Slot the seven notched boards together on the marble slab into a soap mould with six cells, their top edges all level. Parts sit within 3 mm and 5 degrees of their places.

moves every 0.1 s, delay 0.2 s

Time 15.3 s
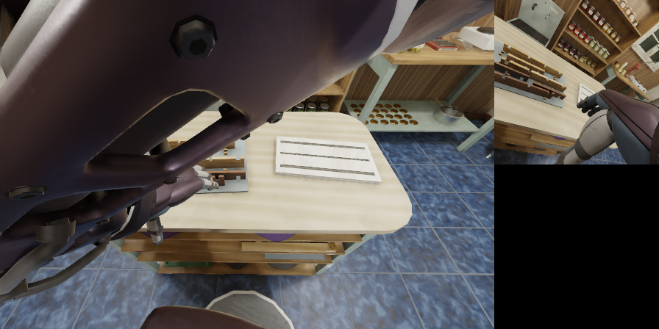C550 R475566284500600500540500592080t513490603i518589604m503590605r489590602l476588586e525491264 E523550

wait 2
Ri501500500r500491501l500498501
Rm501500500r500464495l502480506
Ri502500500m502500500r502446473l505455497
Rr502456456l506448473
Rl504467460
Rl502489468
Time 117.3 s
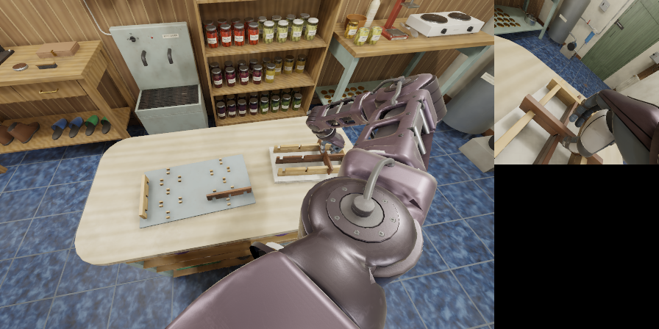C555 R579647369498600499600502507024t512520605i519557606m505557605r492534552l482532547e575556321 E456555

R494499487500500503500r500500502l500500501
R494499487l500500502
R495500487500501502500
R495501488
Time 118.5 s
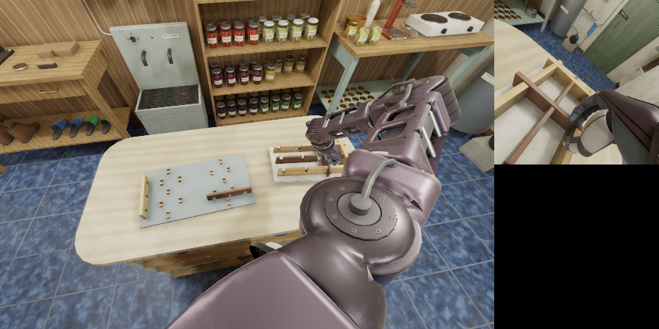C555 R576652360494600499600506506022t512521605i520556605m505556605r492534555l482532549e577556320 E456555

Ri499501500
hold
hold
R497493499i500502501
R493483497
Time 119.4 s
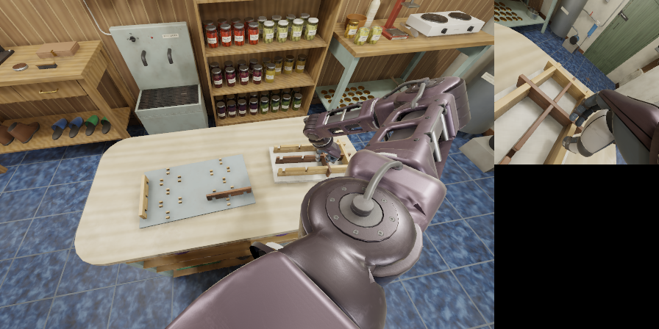C555 R569645358493600499599507508023t512521605i520558606m505557605r492534555l482532549e580554317 E456555

R465497490500482500500
R467499490500481500500
R469500490501481500500
R469500490501481500500
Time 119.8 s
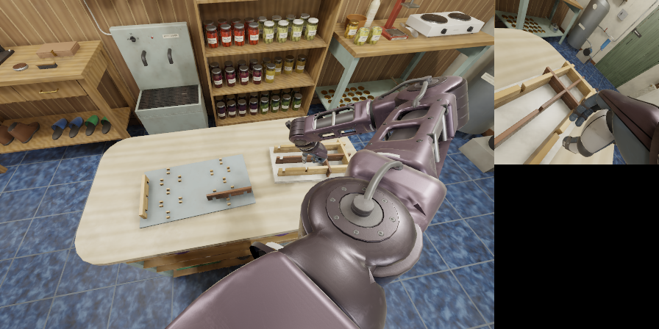C555 R554642353493600498594507532023t512521605i520557606m505557605r492534555l482532549e579555318 E456555

R470500490501481500500
R471500491501481500500
R473500491500481500500
R473499491500481500500
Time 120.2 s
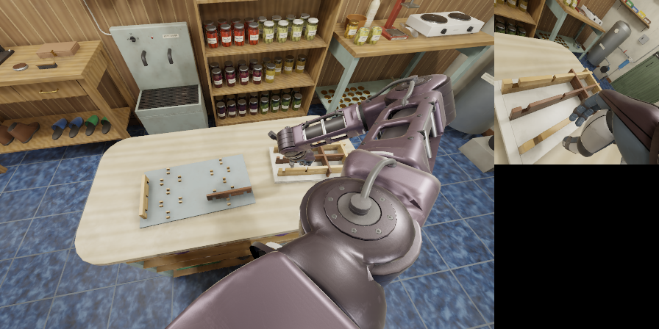C555 R542643350494600498582506557023t512521605i520557606m505557605r492534555l482532549e576556321 E456555

R473499491501481500500
R473500491501481500500
R473500491501481500500
R473500491501482499500
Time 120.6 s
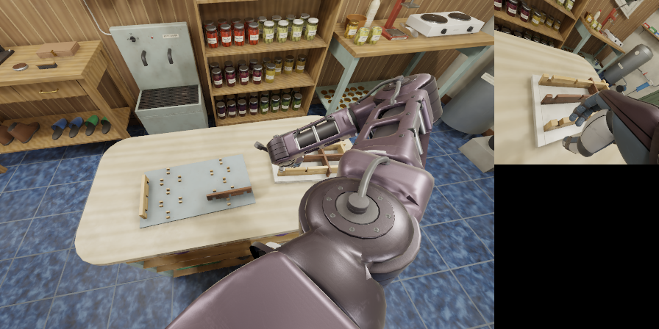C555 R531642346495600498563505577023t512521605i520557606m505557605r492534555l482532549e572557324 E456555

R473500492501482499500
R473500492501481500500
R473500491501481500500
R473500490501481500500
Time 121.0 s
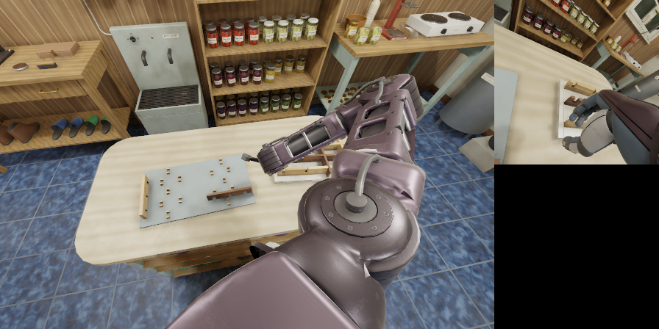C555 R520642343497600498540503591023t512521605i520557606m505557605r492534555l482532549e567559327 E456555

R472499490501481499500
R471499490501481499500e484504508
R469500490501481499500e482502510
R468500490501481499500
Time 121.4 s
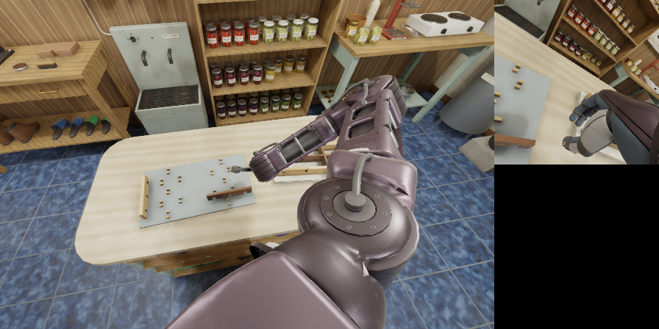C555 R510642340498600498517502599023t512521605i520557606m505557605r492534555l482532549e563561329 E456555

R466500489501481499500
R465502489501482500500
R463506488501487500500
R463510488500492500500e462511509
